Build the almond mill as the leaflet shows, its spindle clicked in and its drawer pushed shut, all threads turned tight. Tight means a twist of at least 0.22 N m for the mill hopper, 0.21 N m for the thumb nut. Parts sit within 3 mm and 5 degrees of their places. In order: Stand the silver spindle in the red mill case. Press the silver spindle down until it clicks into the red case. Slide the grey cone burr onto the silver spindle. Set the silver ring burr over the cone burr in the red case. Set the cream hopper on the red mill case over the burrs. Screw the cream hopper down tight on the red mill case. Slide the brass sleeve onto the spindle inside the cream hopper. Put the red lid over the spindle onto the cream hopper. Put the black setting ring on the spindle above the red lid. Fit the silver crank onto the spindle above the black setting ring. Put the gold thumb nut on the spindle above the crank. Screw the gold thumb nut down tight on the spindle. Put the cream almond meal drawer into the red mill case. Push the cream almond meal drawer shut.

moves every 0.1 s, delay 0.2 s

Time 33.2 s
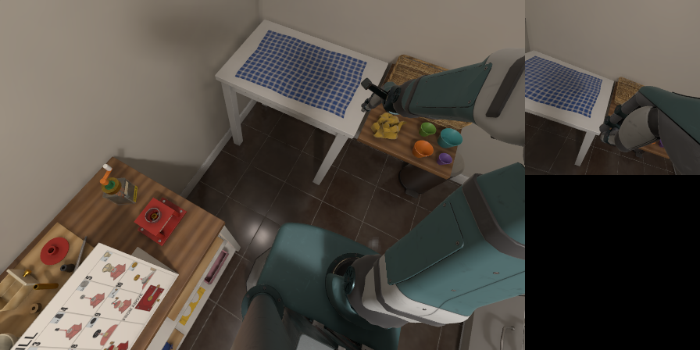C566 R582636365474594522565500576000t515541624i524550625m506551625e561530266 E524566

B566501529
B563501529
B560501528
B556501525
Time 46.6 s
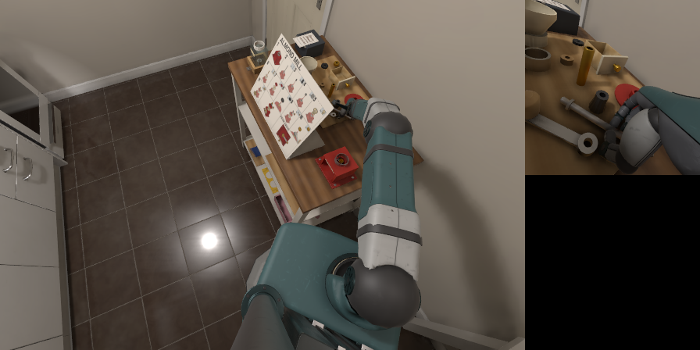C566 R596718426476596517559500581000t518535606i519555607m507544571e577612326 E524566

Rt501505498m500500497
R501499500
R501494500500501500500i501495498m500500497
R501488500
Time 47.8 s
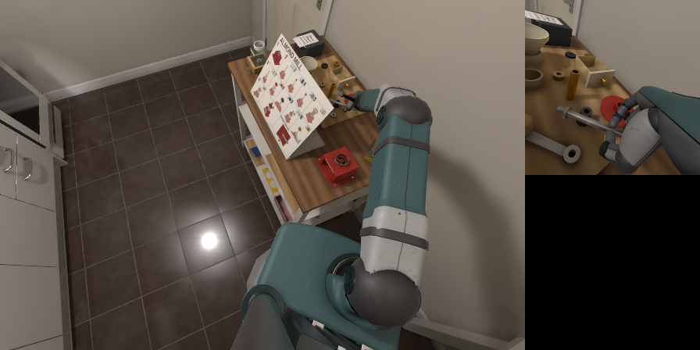C566 R600703423477595519561499579000t518535606i520555608m507545563e578596324 E524566

hold
hold
hold
R499491497500499499500
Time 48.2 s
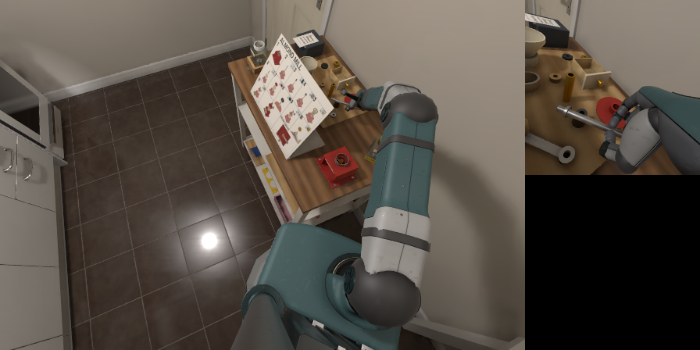C566 R600702423477596519561500579000t518535606i520555608m507545563e578596324 E524566

R498481495501496497500
R497472492501493494500
R496467490501491492500
R496465490502490490500
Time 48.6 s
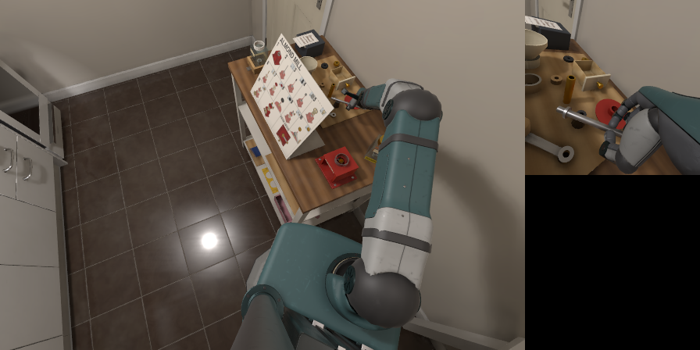C566 R600697421480596518558497581000t518535606i520555608m507545563e578588322 E524566

R496466489502489489500
R496467490501489488500
R496469491501489488500
R496471491501489488500
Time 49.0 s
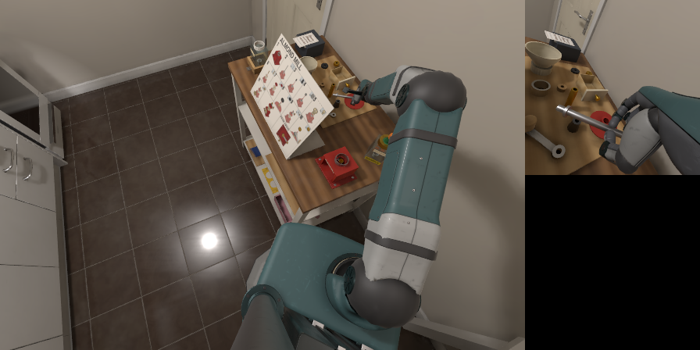C566 R599682417492598519543486589000t518535606i520555608m507545563e576573317 E524566

R496472491502489488500
R496474489502490488500
R496476487501490488500
R495479485501490487500
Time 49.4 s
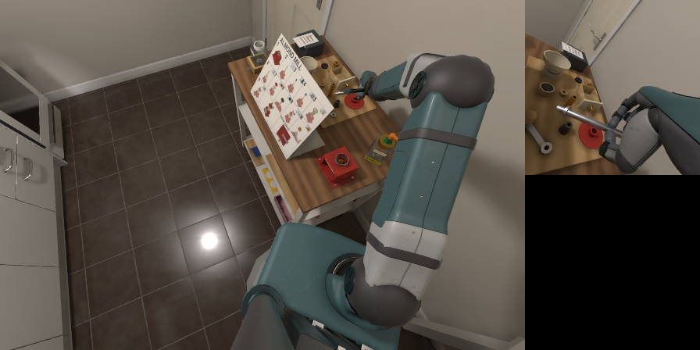C566 R598670413505598521527478594000t518535606i520555608m507545563e574565312 E524566

R494481482502490487500
R493484480502490487500
R493488479501491487500
R493491477501491487500
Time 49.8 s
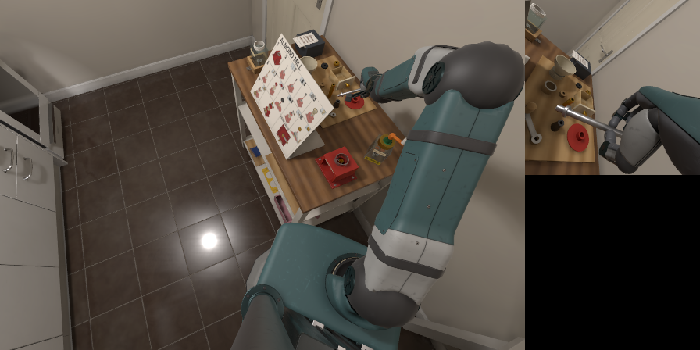C566 R597661407521594526507472596000t518535606i520555608m507545563e571556306 E524566

R492494476501491487500
R492496475502491487500
R493499475502492487500
R493500475501492486500
